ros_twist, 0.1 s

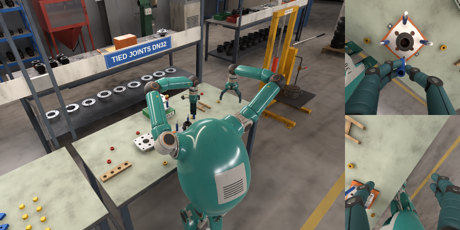R 367 -412 222, 0 0 -100, -66 -75 1, 121, tips 0 -70 145, 12 68 146, -12 68 147. L 374 -110 207, -1 -1 -100, 84 -55 0, 5, tips 0 12 145, 12 -9 146, -12 -12 146. Base. Camera -786 547 1111, 76 -32 -57, -42 -90 -5

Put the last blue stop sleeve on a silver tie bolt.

right_twist: {linear: {x: 0.000, y: 0.000, z: 0.000}, angular: {x: 0.00, y: 0.00, z: 0.00}}
right_gripper: {position: 0.120}
right_thumb: {thumb_x: 0.000, thumb_y: 0.000, thumb_z: 0.000}
right_index: {index_x: 0.000, index_y: 0.000, index_z: 0.000}
right_middle: {middle_x: 0.000, middle_y: 0.000, middle_z: 0.000}
left_twist: {linear: {x: -0.043, y: -0.108, z: -0.005}, angular: {x: -0.04, y: -0.01, z: -0.12}}
left_gripper: {position: 0.000}
left_thumb: {thumb_x: 0.000, thumb_y: 0.000, thumb_z: 0.000}
left_index: {index_x: 0.000, index_y: 0.000, index_z: 0.000}
left_middle: {middle_x: 0.000, middle_y: 0.000, middle_z: 0.000}
cmd_vel: {linear: {x: 0.000, y: 0.000}, angular: {z: 0.00}}
